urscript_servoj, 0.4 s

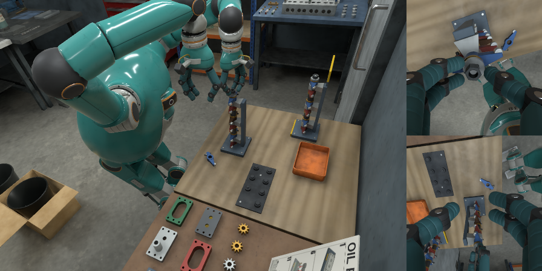R joints 28 140 29 110 -34 95 66, 330 -252 382, 1 0 -100, -91 41 -1, 34, tips 0 -26 146, 12 25 147, -12 25 147. L joints 135 33 -72 89 -67 97 -42, 410 -71 280, 0 0 -100, -65 -76 0, 22, tips 0 20 146, 12 -19 146, -12 -19 147. Torso joints 405. Base. Camera 431 -844 780, -14 72 -68, 99 9 -10
servoj([0.4953, 2.4505, 0.5004, 1.9191, -0.5853, 1.6515, 1.1606]) # right
rq_move(187) # right
set_thumb([0.000, -0.026, 0.146]) # right
set_index([0.012, 0.025, 0.147]) # right
set_middle([-0.012, 0.025, 0.147]) # right
servoj([2.3543, 0.5778, -1.2610, 1.5612, -1.1639, 1.6857, -0.7358]) # left
rq_move(211) # left
set_thumb([0.000, 0.020, 0.146]) # left
set_index([0.012, -0.019, 0.146]) # left
set_middle([-0.012, -0.019, 0.147]) # left
set_torso([0.405])
set_base([0.000, 0.000, 0.0000])

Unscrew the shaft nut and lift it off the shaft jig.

servoj([0.5015, 2.4507, 0.5020, 1.9152, -0.5835, 1.6576, 1.1615]) # right
rq_move(186) # right
servoj([2.2908, 0.5556, -1.1633, 1.5633, -1.2206, 1.7592, -1.6416]) # left
rq_move(212) # left
set_thumb([0.000, 0.020, 0.145]) # left
set_middle([-0.012, -0.018, 0.147]) # left
set_torso([0.404])
